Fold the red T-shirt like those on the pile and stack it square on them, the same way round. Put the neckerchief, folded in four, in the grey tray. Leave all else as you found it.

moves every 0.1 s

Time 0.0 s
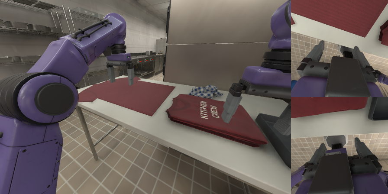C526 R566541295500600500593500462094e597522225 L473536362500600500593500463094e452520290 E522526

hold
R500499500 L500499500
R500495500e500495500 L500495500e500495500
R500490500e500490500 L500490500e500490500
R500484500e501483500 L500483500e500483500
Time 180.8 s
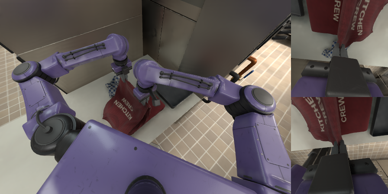C560 R500615307496600496578505562008e582568283 L470615345496600497422494438007e396570313 E522560

R497499497 L495500496
R497499498500499500500
R498500499 L497499499
L498499499
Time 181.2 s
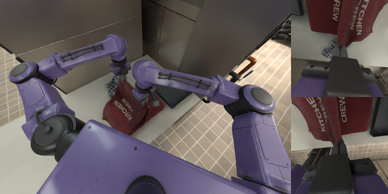C560 R499615307496600497578505563008e581567284 L468615345496600497422494438007e395570312 E522560

R499500500 L499499499500499500500
hold
L500500500
L500500500
hold
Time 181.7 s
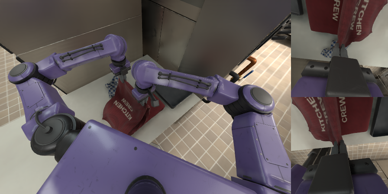C560 R499615307496600497578505563008e581567284 L468615345496600497423495437007e395569311 E522560

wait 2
E502501
E515503
E537506
E556508
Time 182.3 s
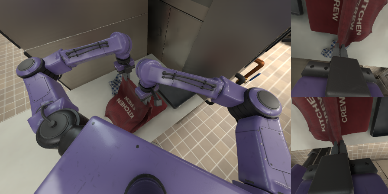C561 R505615307496600497582505557008e585567278 L477615347495600497418495443007e401569320 E526561

E556508
E539505
hold
hold
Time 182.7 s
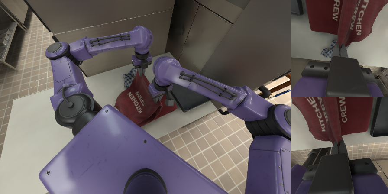C562 R517614306496600498590505543008e591567264 L496614350495600498410495457007e417569335 E536562

hold
hold
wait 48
R504502501 L504502501500500501500
R508505502499500502500 L508505502499500502500
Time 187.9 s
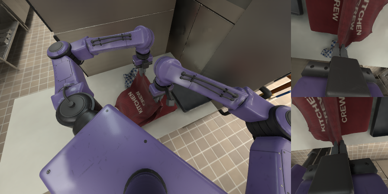C562 R518615306496600498591505542008e591567264 L497615350495600498410494457007e418569336 E536562

R513509504499501503500 L513509504
R517512505498501504500 L517512506498501503500
R519513506498501504500 L519513507498501503500
R519514506498500504500 L519514507498501504500
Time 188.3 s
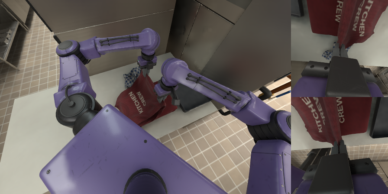C562 R523619308491600496590510541008e595571261 L502619352491599495410490458007e424570339 E536562

R519514506498500504500e511519491 L518514507499500504500
R518514506498500504500 L518514506499500504500
R518515506498501504500 L518514506499500504500
R518515507499501504500 L518515506498501504500
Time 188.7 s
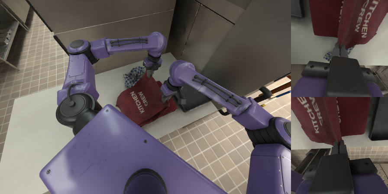C562 R529624310486599493590515541008e599577258 L509624355486599494410485458007e433571343 E536562

R517515507499501504500 L517515507498501504500
R517515507498500504500 L517516507498500504500
R516516507498500504500 L516516507498500504500
R517516507498500505500e504517492 L516516507498500504500e525509505
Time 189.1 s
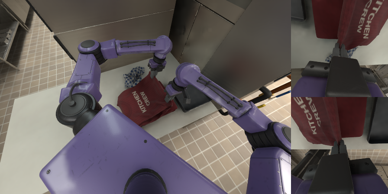C562 R535629313482598491589520541008e601581255 L515629357481598491411479459007e442573345 E536562

R516516507498500505500e504518492 L516516507498500505500e526510502
R516517506497500505500e503517492 L516516506498500505500
R516517506497500505500e502513494 L516517506498500505500
R516518506498500505500e501515494 L515517506498500505500
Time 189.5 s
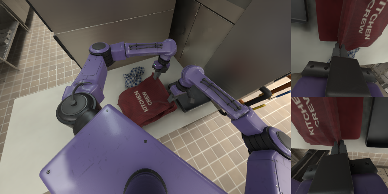C562 R541635315476596488588527540008e602587253 L520635359475596488413472460007e451576346 E536562

R515517506498501506500 L515518506498501505500
R514518506497501506500 L515517506498501505500
R514517506497500507500 L514518506498500506500
R513518506497500507500 L513518506497500507500
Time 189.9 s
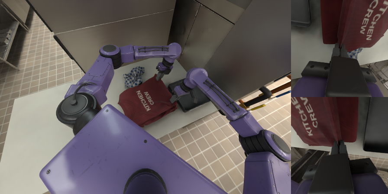C562 R546641317468594485585535539008e602592251 L525641362469594486415465461007e461578345 E536562

R512517505497500507500 L512517505497500507500
R511516504497500507500 L511515504497500507500
R509513503497500505500 L509512503498500505500
R506510502498500504500 L506509502499500504500
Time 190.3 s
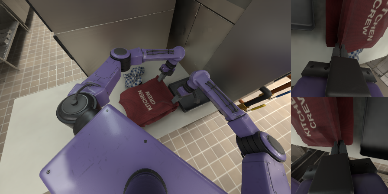C562 R549647318461591482582543538008e601595250 L529647363461590482418457462007e472581343 E536562

L503505501
hold
R500500500 L500501500
hold
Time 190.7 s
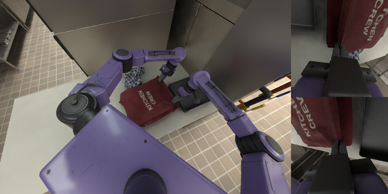C562 R550648319460590482582544537008e601595250 L529648363460590482418457462007e475581342 E536562

hold
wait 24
R501503500499500502500 L501503501498500502500
R502507501498500504500e496508499 L502507501498500504500
R503510501497500506500 L503510501497500506500
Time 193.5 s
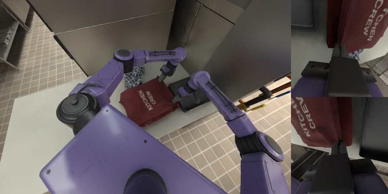C562 R550649319459589481581545537008e601596250 L530649363459589481419455463007e477582342 E536562

R504511501497500506500 L503511502498500506500
R503510501498500506500 L504511502497500506500
R502510501498500505500 L503510501498500505500
hold
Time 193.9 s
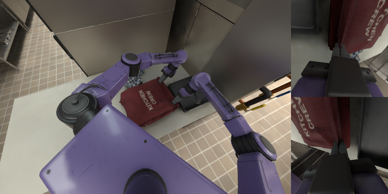C562 R551652319453586478578552536008e599599250 L531652364453585478422448464007e485584338 E536562

R501504500499500502500 L500503500
hold
R500500500
L500500500
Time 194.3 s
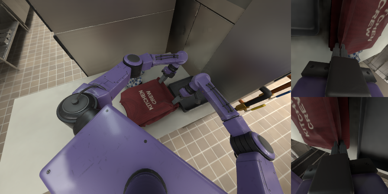C562 R551653319452585478577553535008e598599250 L531653364452585478423447464007e486585337 E536562

hold
hold
R500500500500500500529 L500500500499500500530
hold
hold
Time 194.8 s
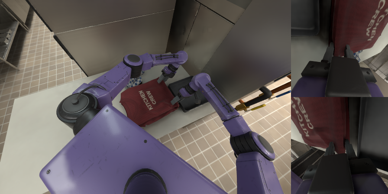C562 R551653319452585478577553535037e598599250 L531653364452585477423447465037e486585337 E536562

hold
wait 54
R501499500501500498500 L501498500501500498500
R502497501502500496500 L502497501503500496500
R504496502503500492500 L504496502504500493500
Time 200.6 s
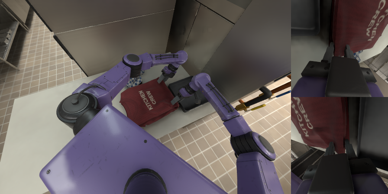C562 R551653319453586478578552536037e598599250 L531653364454586478422449464037e485584338 E536562

R505495502504500490500 L505495502505500491500e481500509
R507496503505500489500 L507495503505500490500
R509496504505500489500e504495498 L508496504505500489500
R513497505505500489500 L512497505505500489500
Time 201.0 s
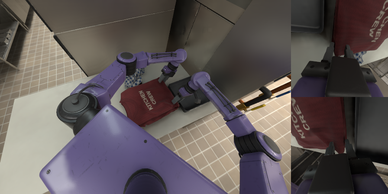C562 R554651321464592483583540538037e600596250 L533651365463592483417460462037e479584340 E536562

R515498506505500489500 L515498506505500489500
R517498507505500489500 L517498507505500489500
R518498508505500489500 L518498507505500489500
R515497506505500490500 L515497506505500490500
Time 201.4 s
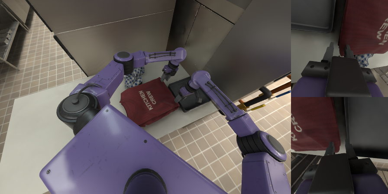C562 R559651323476597489588526540037e601594250 L539651367476596489412473460037e475584341 E536562

R511496505505500490500 L511497505505500490500
R506494503504500492500 L506494503504500492500
R503492501503500493500e502496500 L503492501503500493500
R501489500502500495500e502496500 L501488500502500495500
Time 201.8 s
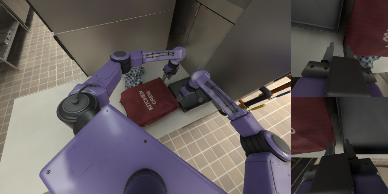C562 R562649324487599494590515541037e602592250 L542649369486599494410485459037e472584343 E536562

R501485500502500495500e503494499 L501485500502500495500
R500482500502500495500 L500481500502500495500
R499479499502500495500 L499479499502500495500
R497477498502500495500 L497476499502500495500e484492504
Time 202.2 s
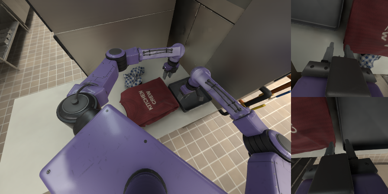C562 R562643324492600496591509542037e603589251 L542643369492600497410491458037e467581344 E536562

R497474498503500495500 L496475499502500495500e483494503
R495474498502500496500 L496474498502500496500
R495475498502500496500 L495476498502500496500
R495479498501500497500e501488502 L495479498
